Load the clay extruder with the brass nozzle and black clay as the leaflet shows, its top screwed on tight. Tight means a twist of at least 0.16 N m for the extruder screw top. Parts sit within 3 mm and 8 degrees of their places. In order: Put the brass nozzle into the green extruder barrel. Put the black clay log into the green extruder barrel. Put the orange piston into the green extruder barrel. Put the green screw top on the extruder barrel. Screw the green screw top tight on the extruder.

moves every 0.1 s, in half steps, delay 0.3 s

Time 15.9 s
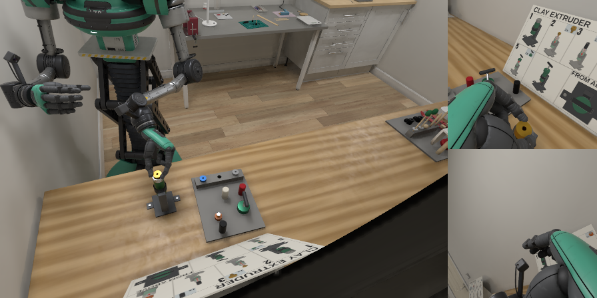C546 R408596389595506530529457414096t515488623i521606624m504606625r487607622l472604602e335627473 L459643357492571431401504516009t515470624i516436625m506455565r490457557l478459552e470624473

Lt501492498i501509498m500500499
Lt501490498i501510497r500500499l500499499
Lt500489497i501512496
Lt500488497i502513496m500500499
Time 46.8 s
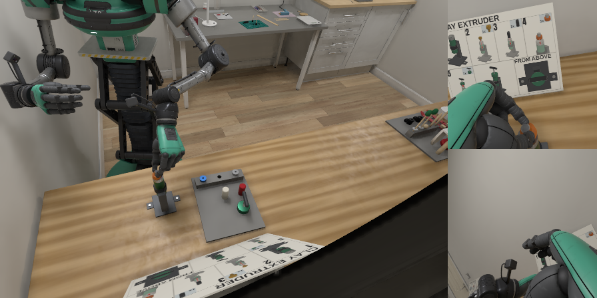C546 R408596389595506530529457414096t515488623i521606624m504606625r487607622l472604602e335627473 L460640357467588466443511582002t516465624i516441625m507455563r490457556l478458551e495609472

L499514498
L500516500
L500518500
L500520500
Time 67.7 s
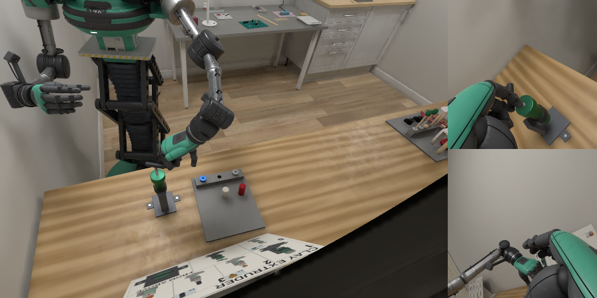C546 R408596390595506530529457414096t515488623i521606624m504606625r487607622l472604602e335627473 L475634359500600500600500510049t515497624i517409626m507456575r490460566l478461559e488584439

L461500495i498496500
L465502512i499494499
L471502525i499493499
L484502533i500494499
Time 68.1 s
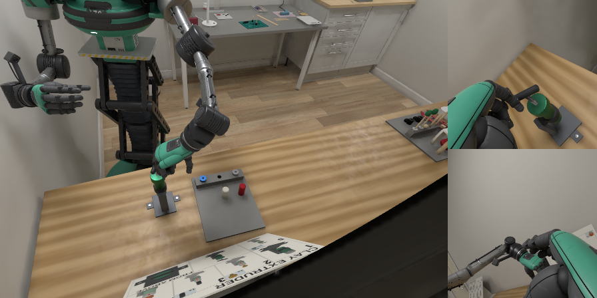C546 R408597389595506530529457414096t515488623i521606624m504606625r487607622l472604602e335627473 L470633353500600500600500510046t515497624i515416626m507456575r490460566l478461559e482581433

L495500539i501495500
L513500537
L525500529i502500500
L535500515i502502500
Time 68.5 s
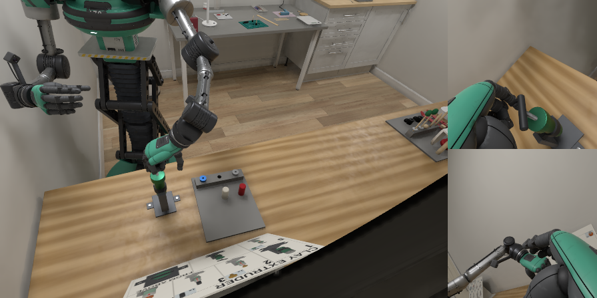C546 R408597389595506530529457414096t515488623i521606624m504606625r487607622l472604602e335627473 L465634357501600500599499510049t515497624i513410625m507456575r490460566l478461559e486586438

L538500503i502504501
L535500488i501505501
L528500476i500507501
L515500465
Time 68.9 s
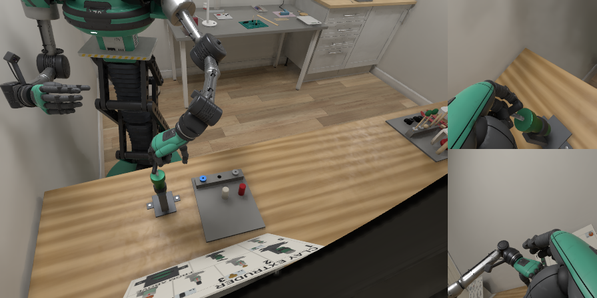C546 R408596389595506530529457414096t515488623i521606624m504606625r487607622l472604602e335627473 L469634363501600500599499510052t515497624i515405624m507456575r490460566l478461559e491589443

L502500460i499506500
L484498462
L470498470
L465500480i498498500
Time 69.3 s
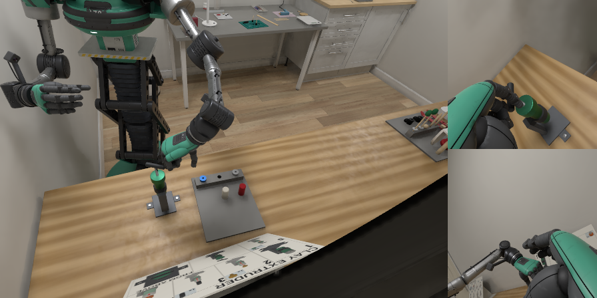C546 R408596390595506530529457414096t515488623i521606624m504606625r487607622l472604602e335627473 L475634359500600500600500510049t515497624i517410626m507456575r490460566l478461559e488585438

L463502491i498496500
L468502502i498495500
L475502510i499494500
L480500513i500491500
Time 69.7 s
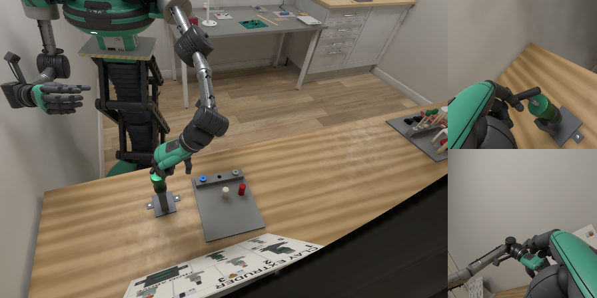C546 R408597389595506530529457414096t515488623i521606624m504606625r487607622l472604602e335627473 L471634353500600500600500510046t515497624i516415625m507456575r490460566l478461559e480580432

L480502516i501489499
L481502518i503487499
L482500520i503486498
L484500518i504484498
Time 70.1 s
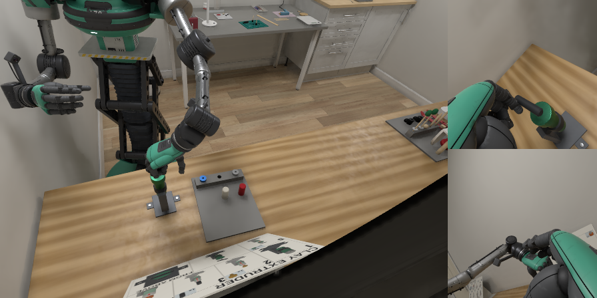C546 R409597389595506530529457414096t515488623i521606624m504606625r487607622l472604602e335627473 L467634353500600500599500511045t515497624i513417626m507456575r490460566l478461559e482583434

L484500518i505483498
Li505482498
Li506481498
Li507480498
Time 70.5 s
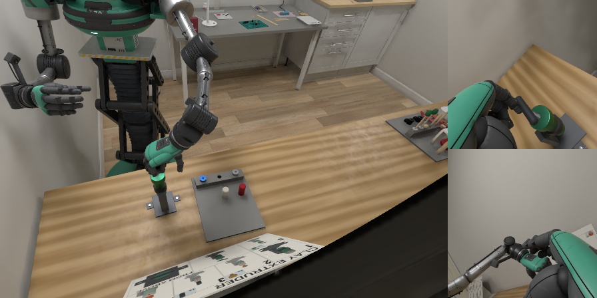C546 R409597389595506530529458414096t515488623i521606624m504606625r487607622l472604602e335627473 L466634354500600500599500512045t515497624i513417626m507456575r490460566l478461559e484586437

Li508480497
L483500514t500498500i508482497
L487500506
L492500496i509481497
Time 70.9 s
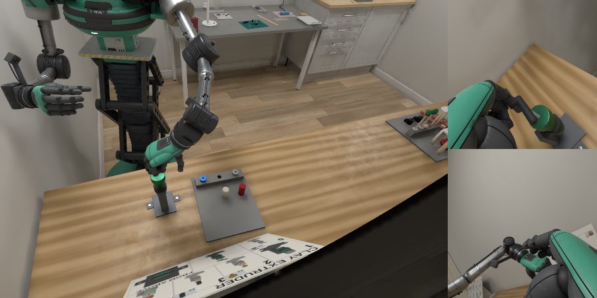C546 R409597389595506530529458414096t515488623i521606624m504606625r487607622l472604602e335627473 L466634355500600499599500513047t515497624i512415626m507456575r490460566l478461559e485586437

L500498490i509482497
L509498489i508486498
L515494490i506491499
L517490493i505496500
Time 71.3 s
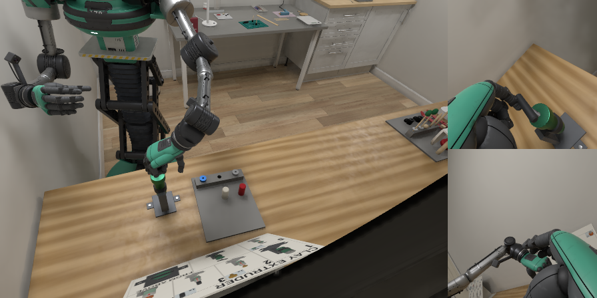C546 R409597389595506530529457414096t515488623i521606624m504606625r487607622l472604602e335627473 L466634354500600500599500513048t515496624i515409625m507456575r490460566l478461559e483585435

L513488498i502502501
L508486502i500505501
L502472506i493511501
L497456509497500499500t500506500i493505501
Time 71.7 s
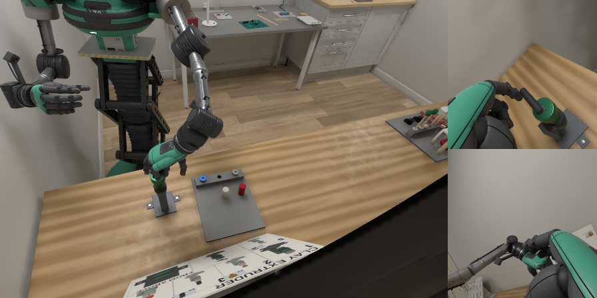C546 R408597389595506530529457414096t515488623i521606624m504606625r487607622l472604602e335627473 L469633351500600500599500510053t515495624i523397624m507456575r490460566l478461559e478578430

L492442524493500500500t500511500i494496501e558524543
L490434538487500499500t500515499i498489499
L487434552483500500500t500511498i499491498
L484438559477500501500t501506499
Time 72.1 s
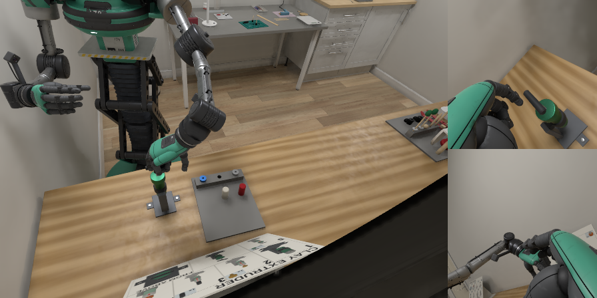C546 R408597389595506530529457414096t515488623i521606624m504606625r487607622l472604602e335627473 L470628352500600499599500510050t515496624i517406625m507456575r490460566l478461559e482579432

L484444566474500501500
L484448569474500501500
L485452571474500501500
L487456569474500501500
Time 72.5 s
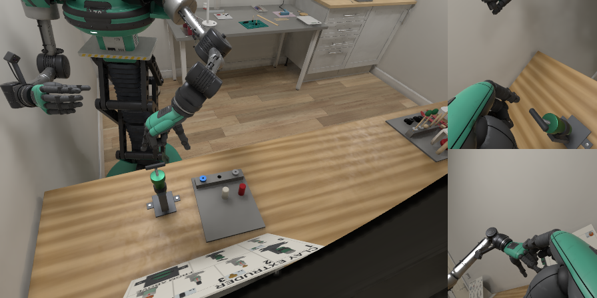C546 R408596389595506530529457414096t515488623i521606624m504606625r487607622l472604602e335627473 L467615361502599486599500510071t515511623i515395624m507456575r490460566l478461559e497586446

L489462563477500501500
L493472551481500501500
L495482532488500501500
L497492517494500499500
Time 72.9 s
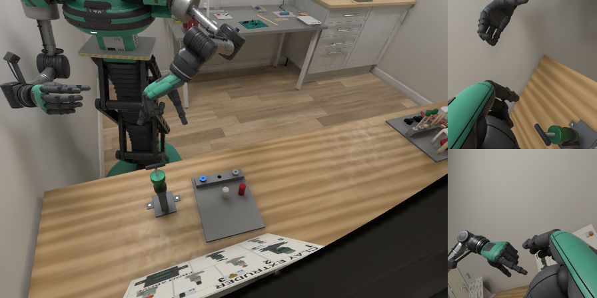C546 R408597389595506530529457414096t515488623i521606624m504606625r487607622l472604602e335627473 L464604375503594467599500510072t515512623i515394624m507456575r490460566l478461559e509586464

L499496506
hold
hold
hold
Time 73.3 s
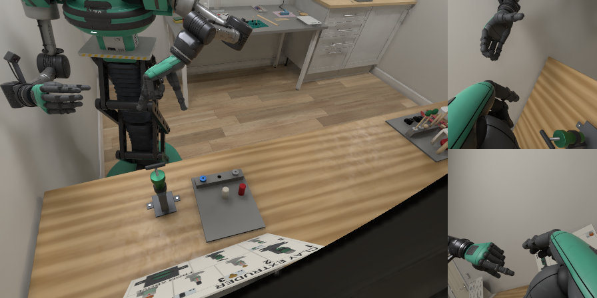C546 R408596389595506530529457414096t515488623i521606624m504606625r487607622l472604602e335627473 L463600383504591458599501510072t516512623i515394624m507456575r490460566l478461559e515583475

hold
hold
hold
hold
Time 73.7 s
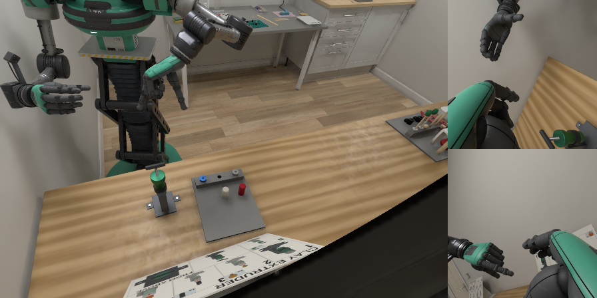C546 R408597389595506530529457414096t515488623i521606624m504606625r487607622l472604602e335627473 L463600383503591458599501510072t516512623i515394624m507456575r490460566l478461559e515583474

hold
hold
hold
hold
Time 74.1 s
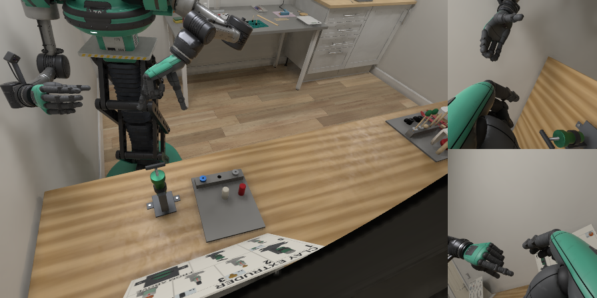C546 R408597389595506530529457414096t515488623i521606624m504606625r487607622l472604602e335627473 L463600383503591458599501510072t516512623i515394624m507456575r490460566l478461559e515583474

hold
hold
hold
hold
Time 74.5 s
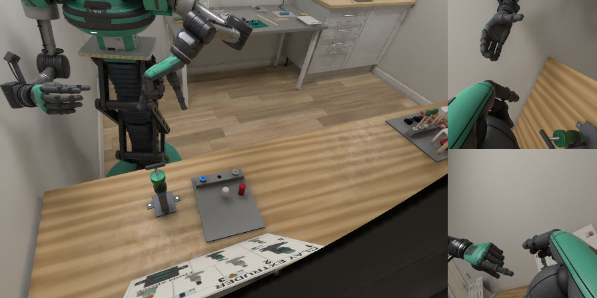C546 R408597389595506530529457414096t515488623i521606624m504606625r487607622l472604602e335627473 L463600383503591458599501510072t516512623i515394624m507456575r490460566l478461559e515583474

done
